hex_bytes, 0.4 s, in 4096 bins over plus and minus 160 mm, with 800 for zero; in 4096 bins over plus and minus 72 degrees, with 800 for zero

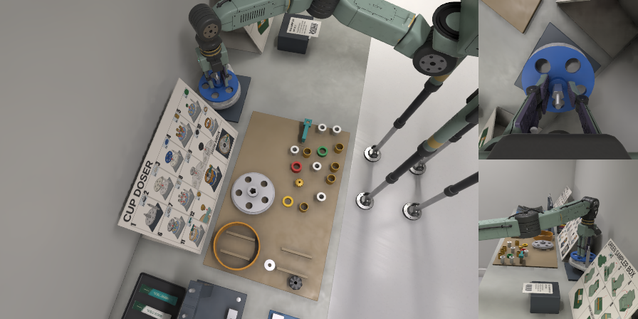R -131 850 639, 0 100 0, -93 0 -36, 33. Base. Camera 961, -6 92 38, 100 7 0

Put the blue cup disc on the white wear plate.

8018078AD800800800CBC800800800
